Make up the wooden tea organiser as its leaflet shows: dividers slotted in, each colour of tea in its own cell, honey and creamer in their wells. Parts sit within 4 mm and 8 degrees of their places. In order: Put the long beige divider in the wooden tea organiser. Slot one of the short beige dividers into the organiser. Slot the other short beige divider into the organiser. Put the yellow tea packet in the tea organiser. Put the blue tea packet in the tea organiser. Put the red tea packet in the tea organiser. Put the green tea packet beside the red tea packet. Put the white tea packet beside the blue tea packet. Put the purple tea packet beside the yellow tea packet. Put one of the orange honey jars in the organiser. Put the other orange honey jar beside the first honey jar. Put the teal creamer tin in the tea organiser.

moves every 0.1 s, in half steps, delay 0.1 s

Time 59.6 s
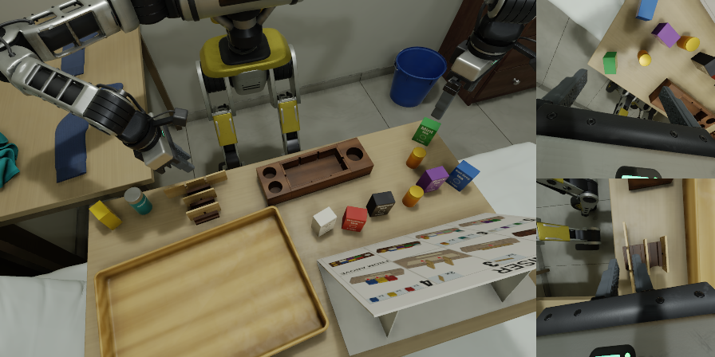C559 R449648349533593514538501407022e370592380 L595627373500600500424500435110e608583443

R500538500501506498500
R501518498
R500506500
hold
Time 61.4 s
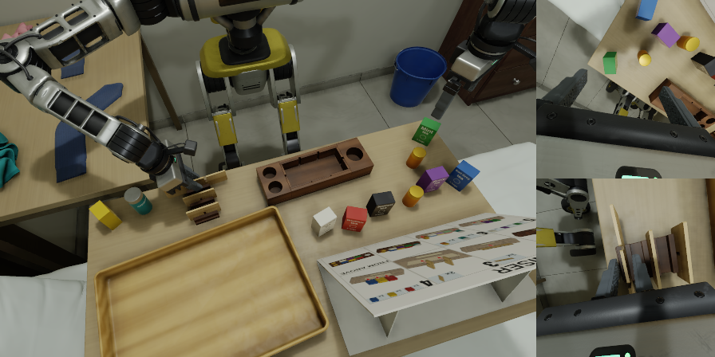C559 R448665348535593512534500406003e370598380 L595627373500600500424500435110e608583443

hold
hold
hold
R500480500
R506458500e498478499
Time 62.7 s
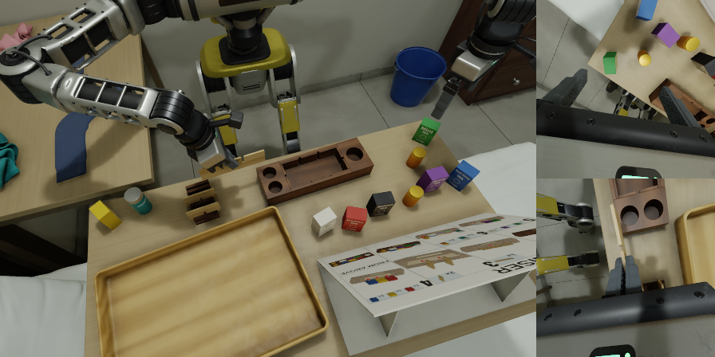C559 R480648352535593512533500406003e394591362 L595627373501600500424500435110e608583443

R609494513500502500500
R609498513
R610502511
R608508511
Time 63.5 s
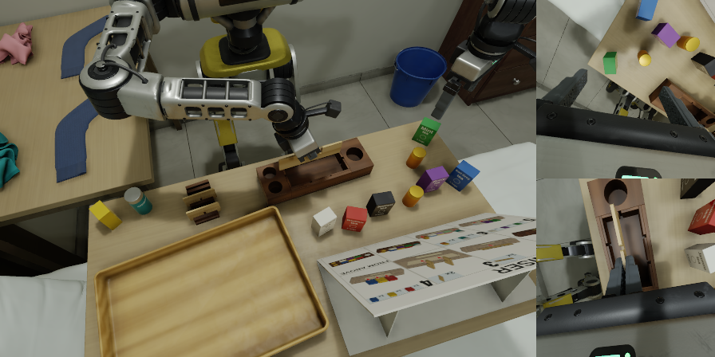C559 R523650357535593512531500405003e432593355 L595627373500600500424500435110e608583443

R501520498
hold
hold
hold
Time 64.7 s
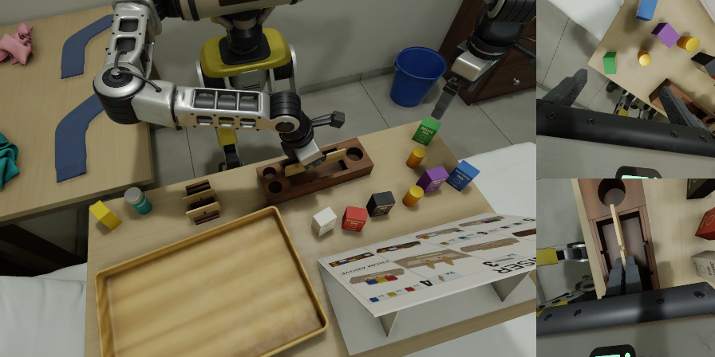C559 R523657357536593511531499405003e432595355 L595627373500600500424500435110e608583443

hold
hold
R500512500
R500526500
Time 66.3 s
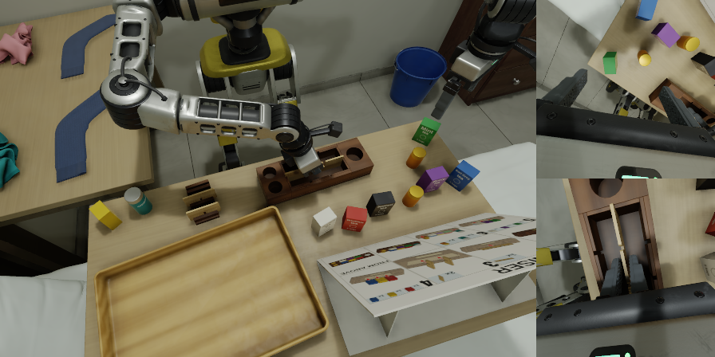C559 R523664357536593511531500405013e433599355 L595627373500600500424500435110e608583443

R496460499
R472450489499498502500
R443452476501498504503
R418462466501500504500
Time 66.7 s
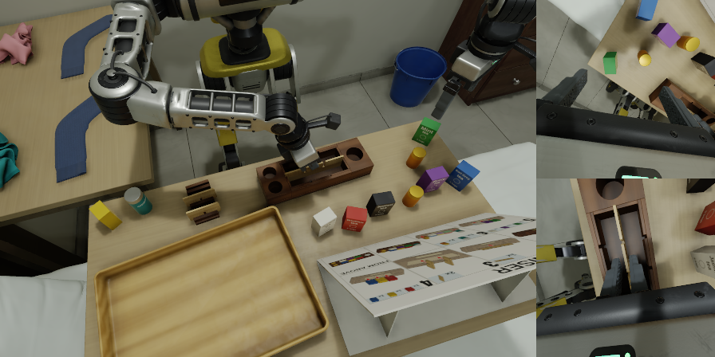C559 R517655354534593511532500405016e427594355 L595627373500600500424500435110e608583443

R404478464499500504500
R399486460499498504500
R397490460498498506504e417486516
R399494460e423486520
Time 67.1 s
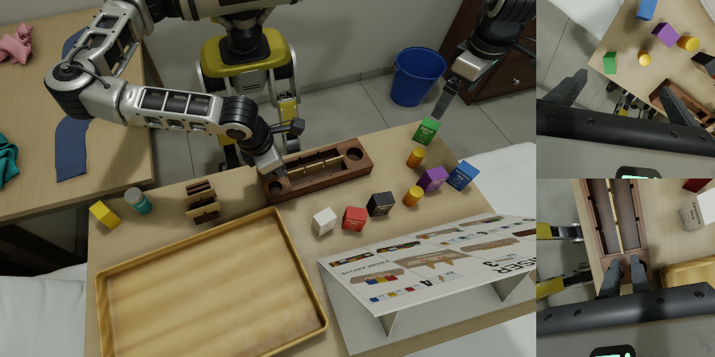C559 R496651346532594510532500405020e409591357 L595627373500600500424500435110e608583443

R399498460498498506500
R399500460
R398502458500500506500
R397506460
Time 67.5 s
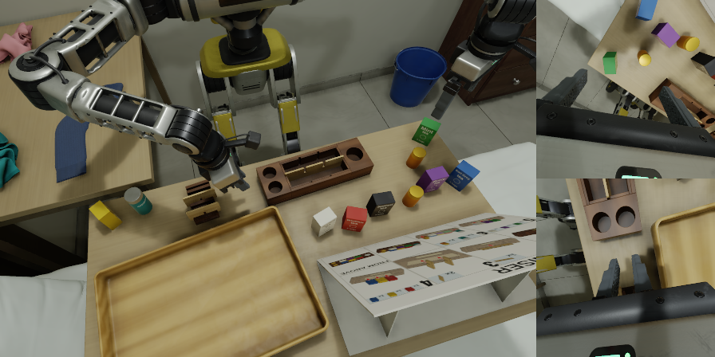C559 R474651337529595510533500406020e393591362 L595627373500600500424500435110e608584443

R401508461499500504503
R409510463498498506500
R424512470
R446516479499500504500
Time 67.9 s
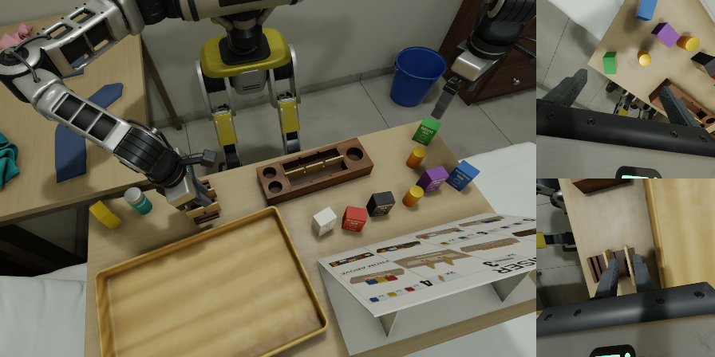C559 R455653330526596510534500406023e383592368 L595627373500600500424500435110e608584443

R467516485499500504500
R485510493
R496504499
hold
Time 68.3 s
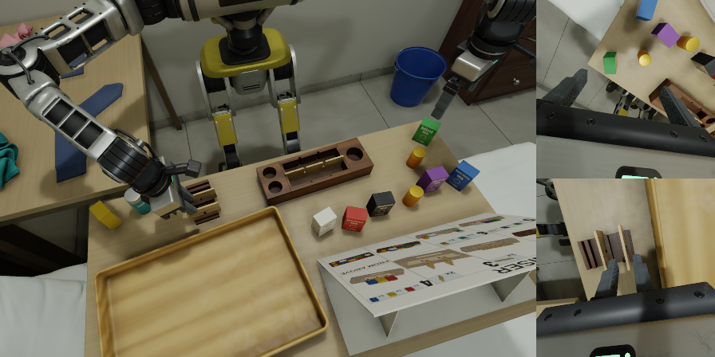C559 R450655328524597509534500406023e382593369 L595627373500600500424500435110e608584443

hold
hold
hold
R502500501
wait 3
R500516500
R500532500e503508499
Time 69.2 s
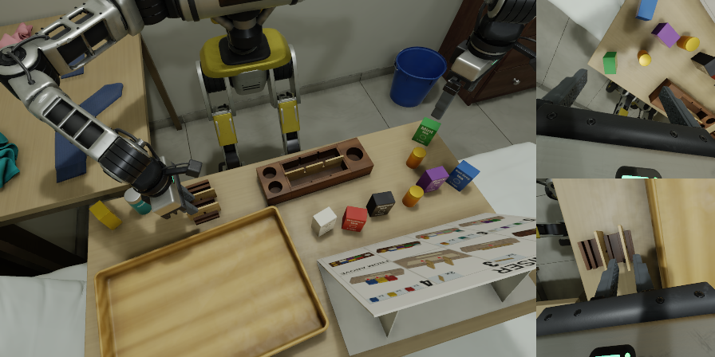C559 R450655328524597509534500406023e382593369 L595627373500600500424500435110e608584443

R500542500e503510499
R500540500e503510499
R500528500
R500512500
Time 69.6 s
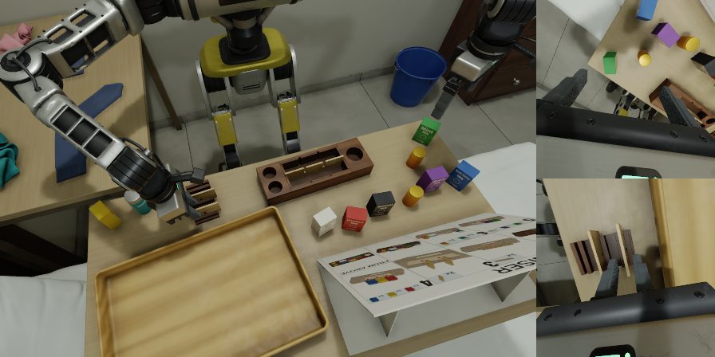C559 R450664328524597509534501406023e383596368 L595627373500600500424500435110e608583443

hold
hold
R500500500500500500477
hold
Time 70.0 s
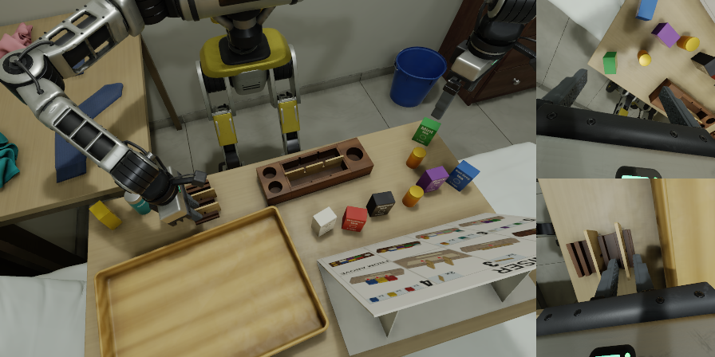C559 R450664328524597509534500406023e383596368 L595627373500600500424500435110e608583443

hold
hold
hold
hold
R500480500500502500500
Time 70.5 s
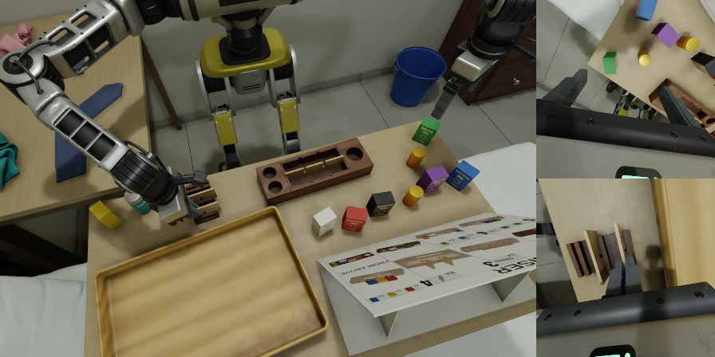C559 R451664328524597509534500406003e383596368 L595627373500600500424500435110e608583443

R502462501500504500500
R511450504500514500500
R526450510500526500500
R541456515500534500500
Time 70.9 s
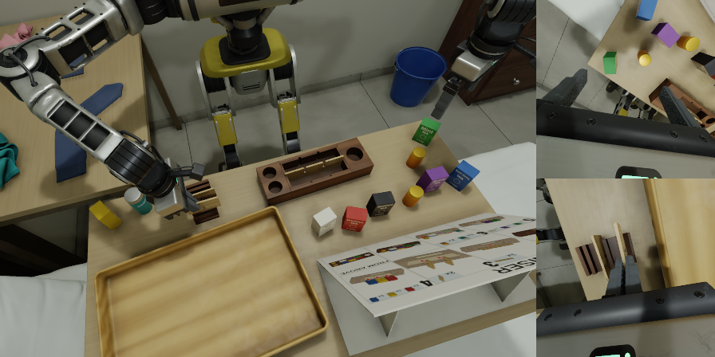C559 R453655329525597506524500403003e382592369 L595627373500600500424500435110e608583443

R552464522500536500500
R561470527500536500500
R564476529500536500500
R568482530500536500500e538478478
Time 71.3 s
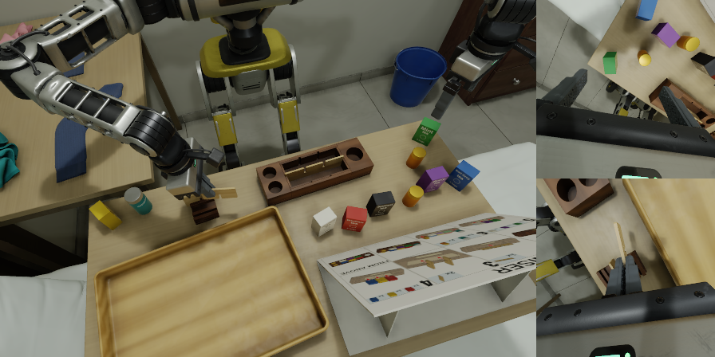C559 R465648335525597499497500400003e387589366 L595627373500600500424500435110e608583443

R570484530501536498500
R570484530501538498500
R571488533500538500500
R573490533500536500500
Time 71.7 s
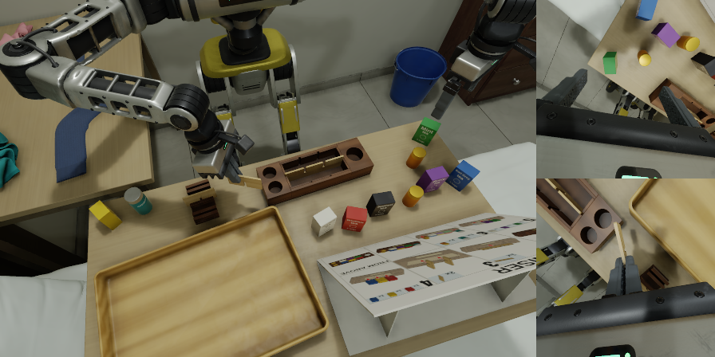C559 R481645341525597492470500405003e397585361 L595627373500600500424500435110e608584443

R574492531500536500500
R572494531500538500500
R571496533500538500500
R571498533501536498500
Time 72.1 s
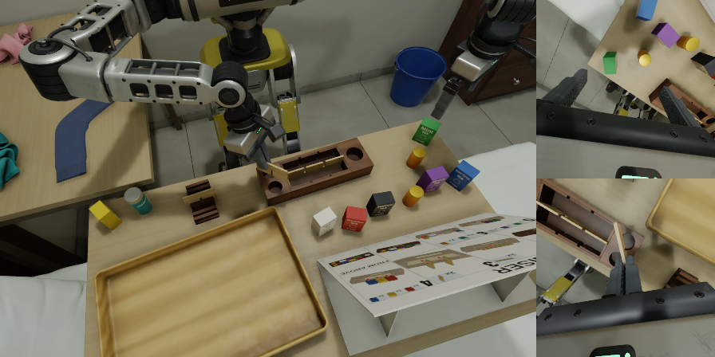C559 R496644348521597486446500416003e413582357 L595627373501600500424500435110e608584443

R571498533501536498500
R570500532500538500500
R568500532498538499500
R566502531498536499500e586488508
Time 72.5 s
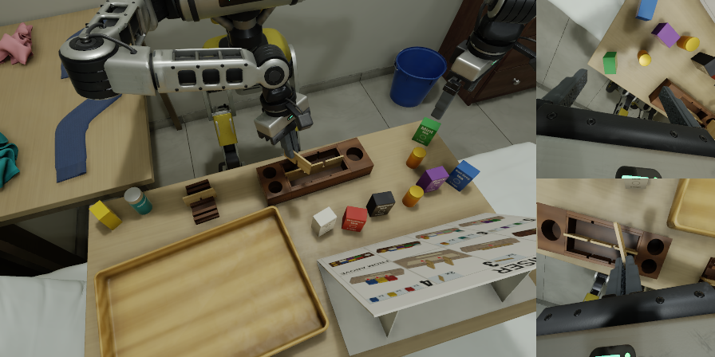C559 R511644355517597481425500434003e431580356 L595627373500600500424500435110e608584443

R563506528500536500500
R557508526500536500500
R549512524501536498500
R538512518501532498500
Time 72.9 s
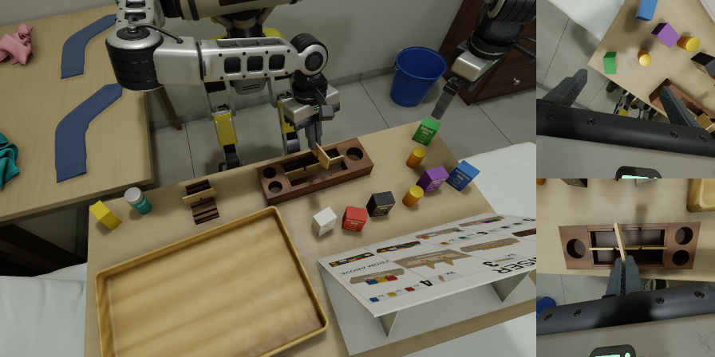C559 R524645361511597477410500456003e448580359 L595627373500600500424500435110e608583443

R524516512500528500500
R511522505500516500500
R503526503
R500518500
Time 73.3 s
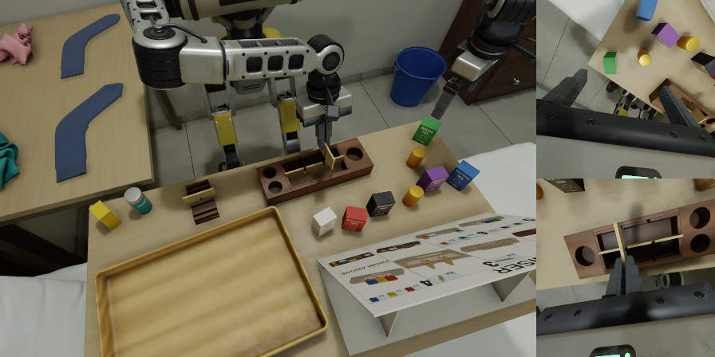C559 R527650362508597476405500468003e453582360 L595627373500600500424500435110e608583443

R500506500500500500500
hold
hold
R500508500
R500518500
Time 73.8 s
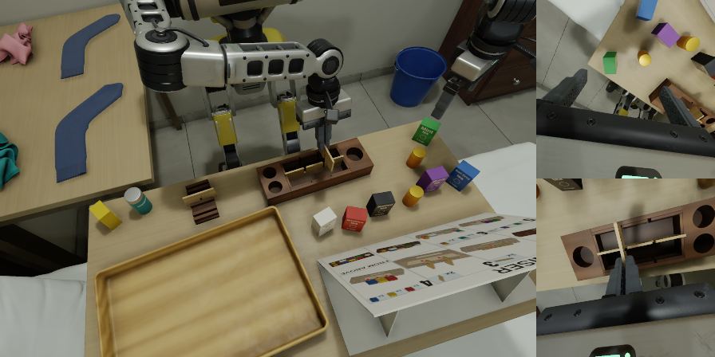C559 R527651362508597476405500468003e454583360 L595627373500600500424500435110e608583443

R500522500
R500520500
R500518500
R500514500
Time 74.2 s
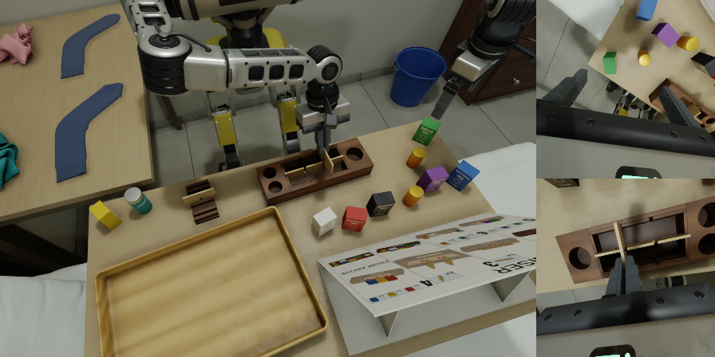C559 R527655362508597476405500468003e454585360 L595627373500600500424500435110e608583443

R500508500
hold
hold
R500500500500502500500
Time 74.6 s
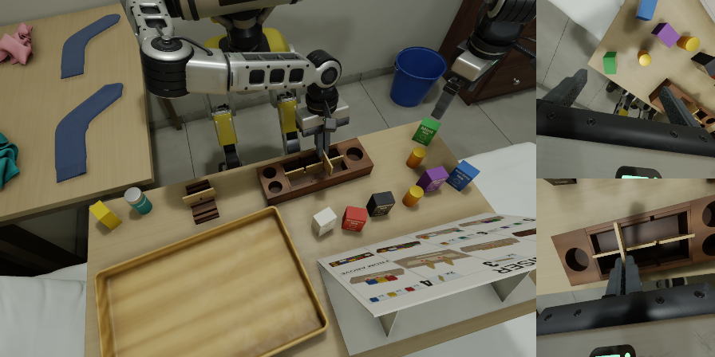C559 R527657362508597476405500468003e454586360 L595627373500600500424500435110e608583443

hold
hold
R500512500
R500524500
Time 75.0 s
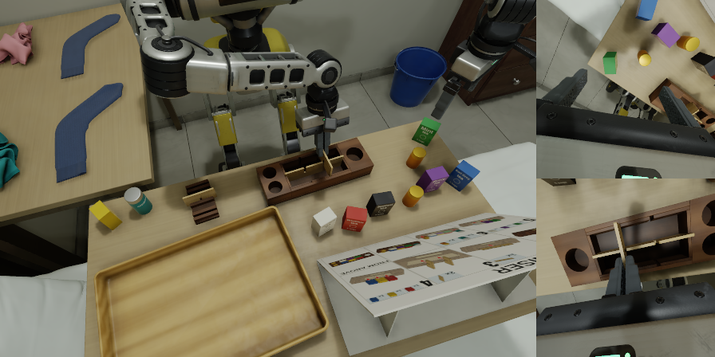C559 R527658362508597476405500469003e454587360 L595627373500600500424500435110e608583443

R500528500
R500526500
R500520500
R500512500
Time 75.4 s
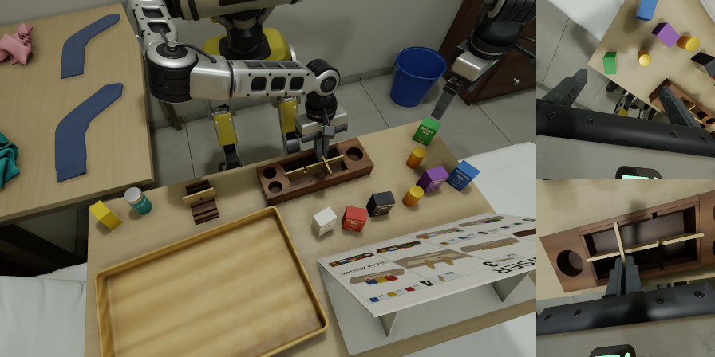C559 R527663362508597476405500469003e455590360 L595627373500600500424500435110e608583443

hold
R500502500
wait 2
R500502500500500500515
R500502500500500500510
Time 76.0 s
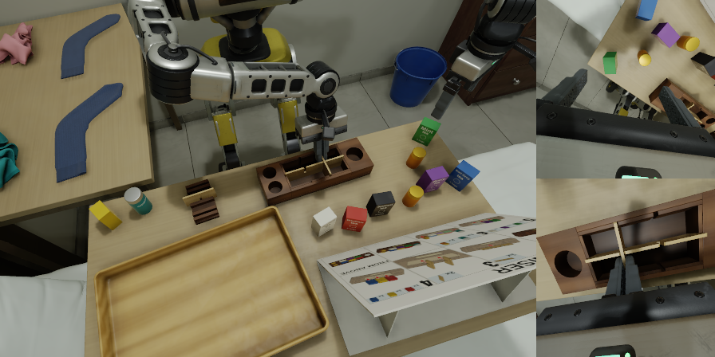C559 R527663362508597476405500469017e455590360 L595627373500600500424500435110e608583443

hold
hold
R500488500
R500470500500498500500
